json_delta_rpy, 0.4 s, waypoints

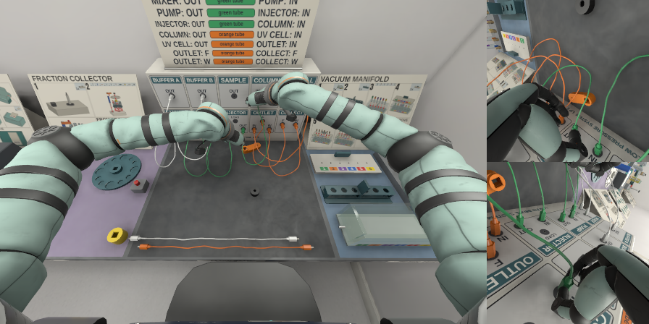R 671 -50 1077, 91 -9 -41, 0 98 -21, 3, tips 15 27 90, 16 49 92, 6 38 53. L 550 49 990, 71 30 -63, 0 90 43, 14, tips 15 -21 90, 14 -57 91, 5 -36 62. Base. Head 0 46. Camera 122 0 1393, 62 0 -78, 0 -100 0

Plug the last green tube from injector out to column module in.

{"right": {"position": {"x": 1.9, "y": 0.1, "z": 1.4}, "rotation": {"roll": 0.0, "pitch": -4.9, "yaw": 1.0}, "grip": 0.00, "thumb": {"thumb_x": 0.6, "thumb_y": 15.4, "thumb_z": -8.7}, "index": {"index_x": 2.4, "index_y": -15.0, "index_z": -9.5}, "middle": {"middle_x": 0.0, "middle_y": 0.1, "middle_z": 0.0}}, "left": {"position": {"x": 0.5, "y": 0.1, "z": -0.3}, "grip": 0.16, "thumb": {"thumb_x": 0.0, "thumb_y": 0.4, "thumb_z": 0.0}, "index": {"index_x": 0.1, "index_y": 0.1, "index_z": 0.0}, "middle": {"middle_x": 0.0, "middle_y": -0.1, "middle_z": -0.5}}, "base": {"forward": 0.2, "left": 0.0, "turn_left": 0.0}}
